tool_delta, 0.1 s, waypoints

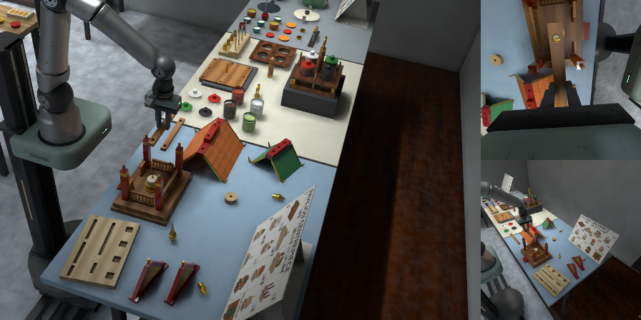R -158 1053 1343, 0 100 0, -96 0 29, 21. Base. Camera 2149, 6 66 75, 100 -10 0

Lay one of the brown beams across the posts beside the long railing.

R580450498500500501479 B500500500
